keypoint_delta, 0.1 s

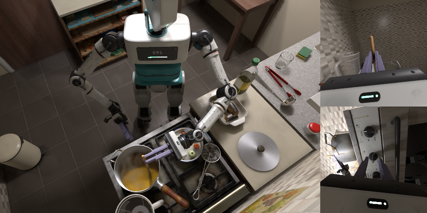R -203 1184 425, 50 0 -86, 25 96 15, 40. L -67 848 209, -88 -16 -46, -46 0 89, 11. Base. Camera 1978, -1 88 48, 100 1 0

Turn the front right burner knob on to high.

R500500500 L500500500505500490495499509 B500500500
